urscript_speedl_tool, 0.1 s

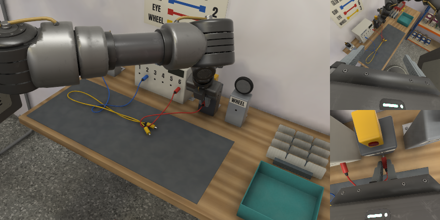R 185 690 911, 19 93 33, 86 0 -51, 13. L -382 250 832, 75 66 1, -9 12 -99, 110. Base. Camera 1618, 4 63 78, 100 -6 0

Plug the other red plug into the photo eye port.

speedl(in_tool([0.045, -0.003, 0.020, 0.00, 0.00, 0.00]), a=5) # right
rq_move(255) # right
speedl(in_tool([0.000, 0.000, 0.000, 0.00, 0.00, 0.00]), a=5) # left
rq_move(0) # left
set_base([-0.002, 0.000, -0.01])
